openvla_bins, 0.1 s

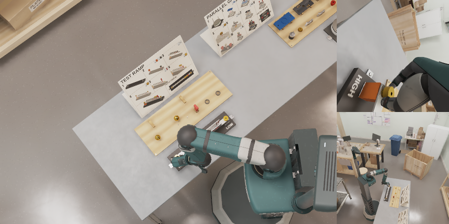R 47 241 2335, -10 -18 98, -95 32 -3, 9, tips 15 30 124, 15 64 125, 6 43 67. Base. Camera 2363, -8 -32 -95

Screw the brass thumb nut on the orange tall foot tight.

128 128 128 114 136 142 0 128 128 128 128 128 128 128 128 128 128 128 128
